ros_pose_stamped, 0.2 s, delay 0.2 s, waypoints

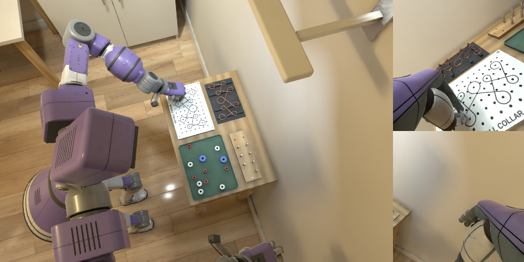R 473 -339 402, 0 0 -100, 100 0 0, 96, tips 15 -12 123, 21 106 124, 4 106 125, -13 107 122. L 412 323 51, 0 0 -100, -100 -1 0, 0, tips 15 -38 124, 16 -55 126, 7 -45 63, -10 -43 56. Base. Camera 333 -258 1298, 9 32 -94, 96 -27 0
right_pose: {position: {x: 0.4734, y: -0.3389, z: 0.4017}, orientation: {x: -0.707, y: -0.707, z: 0.000, w: 0.000}}
right_gripper: {position: 0.0960}
right_thumb: {thumb_x: 0.0149, thumb_y: -0.0120, thumb_z: 0.1231}
right_index: {index_x: 0.0211, index_y: 0.1056, index_z: 0.1242}
right_middle: {middle_x: 0.0039, middle_y: 0.1063, middle_z: 0.1253}
right_ring: {ring_x: -0.0125, ring_y: 0.1067, ring_z: 0.1216}
left_pose: {position: {x: 0.4116, y: 0.3234, z: 0.0511}, orientation: {x: -0.710, y: 0.704, z: -0.001, w: 0.000}}
left_gripper: {position: 0.0000}
left_thumb: {thumb_x: 0.0153, thumb_y: -0.0377, thumb_z: 0.1241}
left_index: {index_x: 0.0164, index_y: -0.0554, index_z: 0.1257}
left_middle: {middle_x: 0.0065, middle_y: -0.0447, middle_z: 0.0628}
left_ring: {ring_x: -0.0102, ring_y: -0.0429, ring_z: 0.0556}
base: {forward: 0.0000, left: 0.0000, turn_left: 0.000}

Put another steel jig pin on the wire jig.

right_pose: {position: {x: 0.4740, y: -0.3396, z: 0.4025}, orientation: {x: -0.707, y: -0.707, z: 0.000, w: 0.000}}
left_pose: {position: {x: 0.4135, y: 0.3228, z: 0.0451}, orientation: {x: -0.710, y: 0.704, z: -0.001, w: 0.004}}
left_thumb: {thumb_x: 0.0158, thumb_y: -0.0495, thumb_z: 0.1203}
left_index: {index_x: 0.0182, index_y: -0.0440, index_z: 0.1215}
left_ring: {ring_x: -0.0101, ring_y: -0.0421, ring_z: 0.0561}
base: {forward: -0.0002, left: 0.0000, turn_left: 0.000}
